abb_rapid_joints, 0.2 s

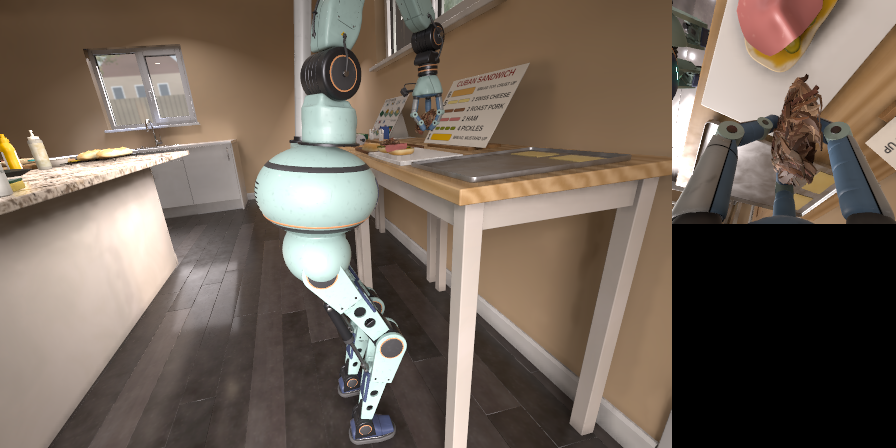R joints -23 7 130 -5 37 27, 314 133 985, 0 0 -100, 100 0 0, 11, tips 0 -13 146, 12 8 145, -12 8 145. Torso joints 289. Base. Camera -184 -825 1028, 16 93 -32, 98 -20 -9
MoveAbsJ [-22.8,6.9,129.9,-5.0,36.7,26.9], vmax, fine, tool0;
g_MoveTo 11.2;
Set_thumb [0.0,-12.9,145.8];
Set_index [11.6,7.9,145.3];
Set_middle [-11.6,7.6,145.1];
Set_torso [288.8];
Set_base [0.0,0.0,0.0];

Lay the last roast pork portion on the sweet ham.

MoveAbsJ [-31.9,7.6,129.7,-5.6,36.7,36.4], vmax, fine, tool0;
g_MoveTo 11.8;
Set_thumb [0.0,-12.0,145.8];
Set_index [11.6,6.9,145.1];
Set_middle [-13.0,7.5,145.7];
Set_base [0.2,0.0,0.0];
